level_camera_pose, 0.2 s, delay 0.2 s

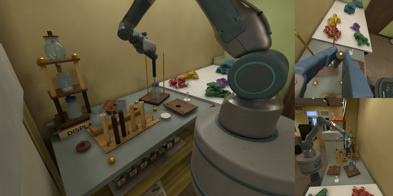R 43 115 897, 62 63 47, 60 0 -80, 20. Base. Camera 453, -2 41 91, 100 6 0
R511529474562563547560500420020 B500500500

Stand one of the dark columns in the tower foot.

R511550474562563546560500420010
